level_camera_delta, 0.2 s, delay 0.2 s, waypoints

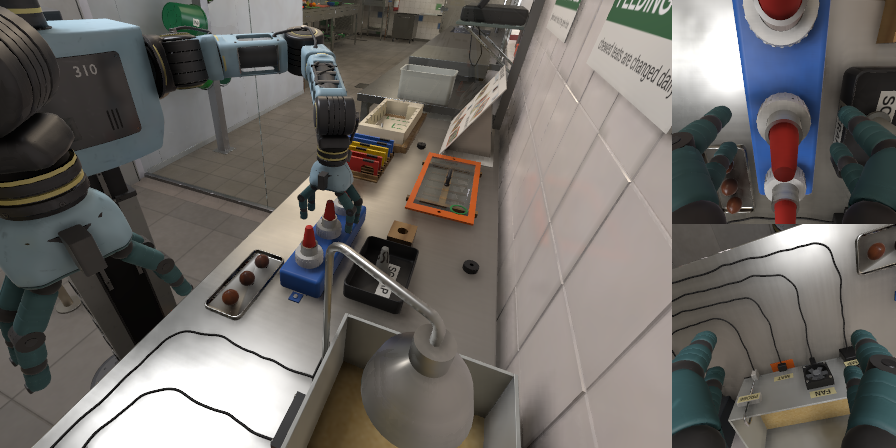R -208 272 204, 0 100 0, 61 0 79, 112, tips 19 -66 131, 19 66 131, -19 66 131, -19 -66 131. L 5 418 588, 0 100 0, 91 0 -41, 91, tips 20 54 130, 19 -53 131, -19 -53 131, -19 52 131. Camera 515, 3 60 80, 100 -5 0

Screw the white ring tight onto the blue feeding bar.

R500500500 L500410500500501500499t499500501i500499500m500499500r500501500
